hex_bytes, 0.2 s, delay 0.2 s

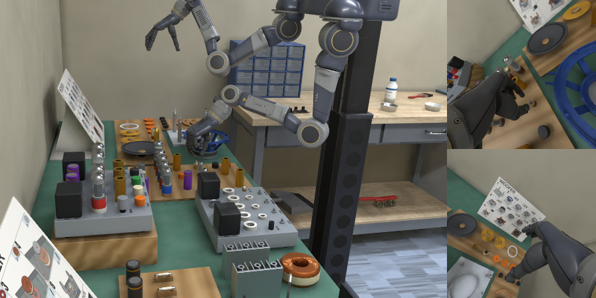R -232 221 1858, 0 100 0, -97 0 -25, 96, tips 15 -12 123, 21 106 124, 4 106 125, -13 107 122, -28 104 102. L -63 534 1499, 0 100 0, 97 -1 25, 8, tips 15 -30 124, 15 -63 125, 6 -44 75, -9 -40 66, -21 -39 60. Base. Camera 595, 2 33 95, 100 -6 0

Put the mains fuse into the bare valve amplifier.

800800800800800800000800800800800800800800800800800800800800800800800800800800800800E90800800800800800800800800800800800800800800800800800800
